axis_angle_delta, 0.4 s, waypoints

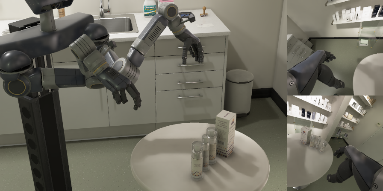R 544 -97 1226, 12 18 -98, 99 1 12, 69, tips 15 5 124, 24 89 126, 6 89 125, -10 40 66, -21 39 60. L 502 364 1217, 24 -24 -94, -18 -96 20, 87, tips 15 3 125, 21 -97 126, 4 -101 125, -12 -100 122, -28 -100 105. Camera 1377 -987 1879, -58 68 -46, 77 64 -3

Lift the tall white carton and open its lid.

right position: 0.8 6.2 0.3; rotation: 0.83 -0.55 0.10 14.6; gripper: 6.4; thumb: 0.0 0.1 0.0; index: 0.0 0.0 0.0; middle: 0.0 -0.2 0.0; ring: 0.0 0.0 0.1; little: 0.0 0.1 0.0
left position: 5.4 -2.1 -2.9; rotation: -0.43 -0.67 -0.61 17.2; gripper: 9.0; thumb: 0.0 0.3 -0.1; index: 0.0 -0.1 -0.1; middle: 0.0 0.2 0.0; ring: 0.0 0.0 0.0; little: 0.0 0.0 0.0
